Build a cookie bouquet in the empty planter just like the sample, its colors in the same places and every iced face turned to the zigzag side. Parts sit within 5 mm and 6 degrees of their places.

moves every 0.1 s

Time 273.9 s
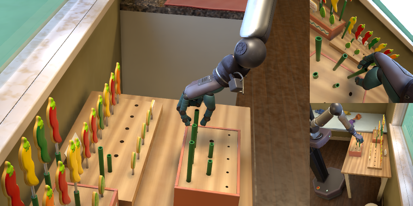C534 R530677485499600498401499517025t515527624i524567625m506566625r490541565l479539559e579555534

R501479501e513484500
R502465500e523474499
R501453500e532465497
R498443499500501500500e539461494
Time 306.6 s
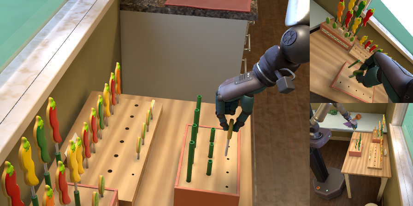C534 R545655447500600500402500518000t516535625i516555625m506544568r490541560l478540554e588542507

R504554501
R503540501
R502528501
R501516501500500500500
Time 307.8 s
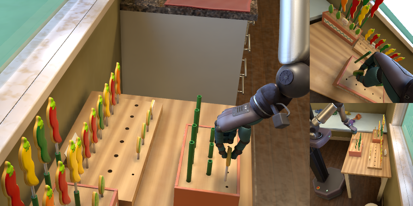C534 R546672447500600500401500517000t515536624i516555625m506544568r490541560l478540554e579552500

R507510500
R504509501
R503507501
R502505501
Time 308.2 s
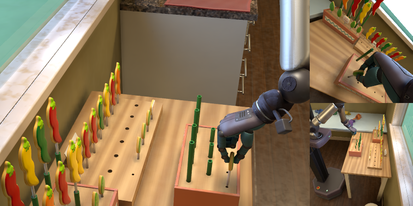C534 R548676447500600500401500517000t515536624i516555625m506544568r490541560l478540554e577554499

R502505500
R501506500
R501506500
R501505501
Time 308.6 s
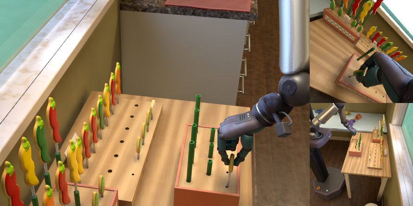C534 R548678446500600500401500517000t515536624i516555625m506544568r490541560l478540554e576556498

hold
hold
hold
R502496501
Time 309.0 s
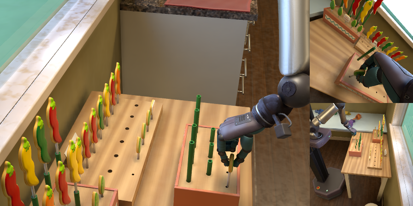C534 R548679446500600500401500517000t515536624i516555625m506544568r490541560l478540554e576556498

R502492501
R501488501
R500485501
R497488501
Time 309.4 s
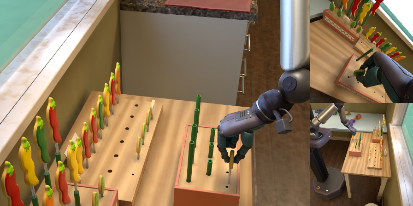C534 R548675447500600500401500517000t515536624i516555625m506544568r490541560l478540554e578554499

R495493502
R495497502
R497498501
hold
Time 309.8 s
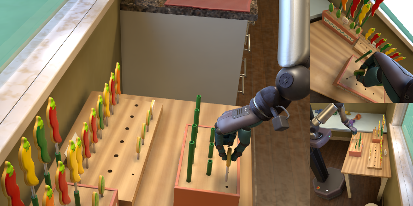C534 R546674447500600500401500517000t515536624i516555625m506544568r490541560l478540554e578553500

hold
hold
R503503500
R504506500e495507498
R505509500e494509497
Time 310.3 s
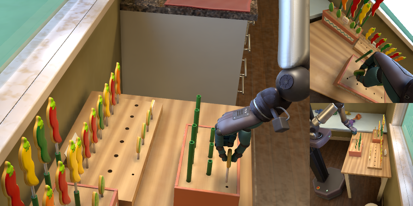C534 R547675447500600500401500517000t515536624i516555625m506544568r490541560l478540554e578554499

R504508500e494509497
R503507500
R502505500
R501505500
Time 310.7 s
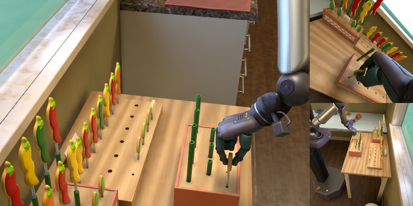C534 R547678446500600500401500517000t515536624i516555625m506544568r490541560l478540554e576556499

R501505500
R502506501
R502506501
hold
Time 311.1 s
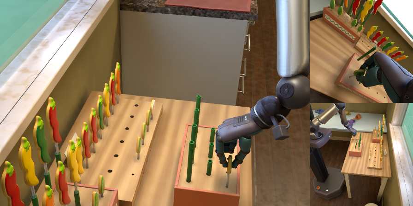C534 R547680446500600500401500517000t515536624i516555625m506544568r490541560l478540554e575558498

hold
hold
hold
R501507501500502501500
R502514501499504502500
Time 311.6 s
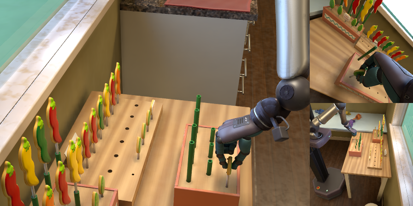C534 R547681447500600500402500518000t515536624i516555625m506544568r490541560l478540554e575558498

R502519501498505502500
R503520501498505502500
R502516501
R502513501
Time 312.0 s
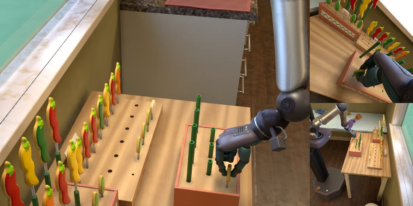C534 R548687447498600498403498523000t515536624i516555625m506544568r490541560l478540554e572564495

hold
hold
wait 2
Rt501503499i500498499
Rt500499500i500499500
